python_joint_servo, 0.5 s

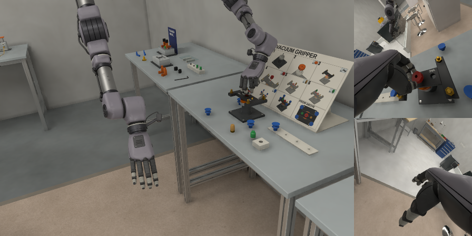R joints 43 -5 10 164 17 -164, 618 -95 45, 0 0 -100, 100 0 0, 96, tips 15 -12 123, 26 105 124, 5 106 125, -16 106 122, -40 102 103. L joints -27 49 101 83 -52 -72, 286 414 119, 2 1 -100, -47 88 -1, 14, tips 9 -33 122, 22 -67 125, 5 -58 123, -12 -43 56, -28 -40 51. Torso joints 715. Base. Camera 1408 -142 640, -87 17 -46, 23 97 -8
right.servo_j([0.753, -0.080, 0.174, 2.858, 0.293, -2.862])
right.gripper.move(0.096)
right.move_thumb(0.015, -0.012, 0.123)
right.move_index(0.026, 0.105, 0.124)
right.move_middle(0.005, 0.106, 0.125)
right.move_ring(-0.016, 0.106, 0.122)
right.move_little(-0.040, 0.102, 0.103)
left.servo_j([-0.472, 0.854, 1.763, 1.444, -0.901, -1.264])
left.gripper.move(0.014)
left.move_thumb(0.009, -0.033, 0.122)
left.move_index(0.022, -0.067, 0.125)
left.move_middle(0.005, -0.058, 0.123)
left.move_ring(-0.012, -0.043, 0.056)
left.move_little(-0.028, -0.040, 0.051)
torso.move(0.715)
base.move(0.000, 0.000, 0.000)

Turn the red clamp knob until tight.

right.servo_j([0.770, -0.079, 0.138, 2.844, 0.275, -2.845])
left.servo_j([-0.460, 0.849, 1.754, 1.449, -0.923, -1.283])
left.gripper.move(0.000)
left.move_thumb(0.020, -0.062, 0.109)
left.move_index(0.020, -0.042, 0.116)
left.move_middle(0.005, -0.051, 0.119)
left.move_little(-0.027, -0.040, 0.051)
